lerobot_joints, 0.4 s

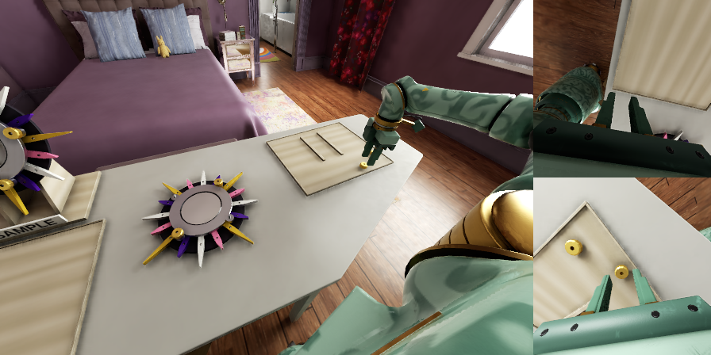R joints 102 96 -95 88 -118 96 -90, 398 -621 51, 0 0 -100, -80 60 0, 36. L joints 98 67 -67 132 145 -130 7, 414 276 163, -1 0 -100, 96 -27 -1, 24. Torso joints 171. Base. Head -37 46. Camera 210 -48 468, 55 -42 -72, -60 -80 0
{"right_j1.pos": 101.8, "right_j2.pos": 95.8, "right_j3.pos": -95.2, "right_j4.pos": 88.4, "right_j5.pos": -118.1, "right_j6.pos": 95.8, "right_j7.pos": -89.9, "right_grip.pos": 33, "left_j1.pos": 98.5, "left_j2.pos": 66.7, "left_j3.pos": -67.4, "left_j4.pos": 131.6, "left_j5.pos": 145.2, "left_j6.pos": -130.3, "left_j7.pos": 7.0, "left_grip.pos": 22, "t1.pos": 171.5, "forward.pos": 0.0, "left.pos": 0.0, "turn_left.pos": 0.0, "pan.pos": -37.0, "tilt.pos": 46.1}

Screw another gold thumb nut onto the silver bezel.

{"right_j1.pos": 99.9, "right_j2.pos": 94.4, "right_j3.pos": -97.2, "right_j4.pos": 87.3, "right_j5.pos": -116.0, "right_j6.pos": 90.8, "right_j7.pos": -87.6, "right_grip.pos": 33, "left_j1.pos": 98.5, "left_j2.pos": 66.7, "left_j3.pos": -67.4, "left_j4.pos": 131.6, "left_j5.pos": 145.2, "left_j6.pos": -130.3, "left_j7.pos": 7.0, "left_grip.pos": 22, "t1.pos": 171.5, "forward.pos": 0.0, "left.pos": 0.0, "turn_left.pos": 0.0, "pan.pos": -36.9, "tilt.pos": 46.1}
